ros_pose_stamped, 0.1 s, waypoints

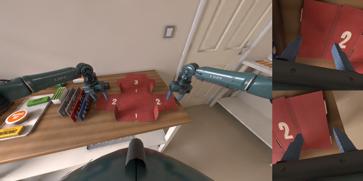R 516 -243 42, -1 13 -99, 0 -99 -13, 65. L 518 227 42, 0 -14 -99, 0 -99 14, 65. Base. Head 0 42. Camera 113 0 475, 74 0 -67, 0 -100 0
right_pose: {position: {x: 0.5161, y: -0.2427, z: 0.0420}, orientation: {x: -0.998, y: 0.000, z: 0.004, w: 0.067}}
right_gripper: {position: 0.0652}
left_pose: {position: {x: 0.5179, y: 0.2270, z: 0.0422}, orientation: {x: 0.998, y: 0.001, z: -0.001, w: 0.069}}
left_gripper: {position: 0.0652}
base: {forward: 0.0000, left: 0.0000, turn_left: 0.000}
head: {pan: 0.000, tilt: 0.734}

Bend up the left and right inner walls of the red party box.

right_pose: {position: {x: 0.5162, y: -0.2493, z: 0.0409}, orientation: {x: -0.998, y: 0.000, z: 0.005, w: 0.066}}
left_pose: {position: {x: 0.5181, y: 0.2340, z: 0.0416}, orientation: {x: 0.997, y: 0.001, z: 0.000, w: 0.071}}
base: {forward: 0.0001, left: -0.0004, turn_left: 0.000}
